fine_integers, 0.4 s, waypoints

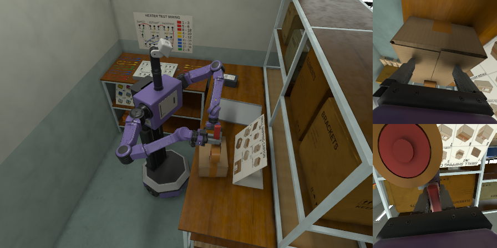R 597 -118 318, 84 52 -16, -54 83 -13, 26. L 499 9 132, 27 -42 -86, 84 54 0, 94. Base. Camera 927 -859 1276, -42 56 -72, 81 59 -1
59729,-11774,31787,-5836,16411,3126,2624,49923,949,13177,12676,23337,-3452,9390,0,0,0

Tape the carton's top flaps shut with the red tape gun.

59411,-11118,31380,-6123,16356,2635,1644,50662,1383,14667,13403,22134,-4228,5390,3,-3,-2
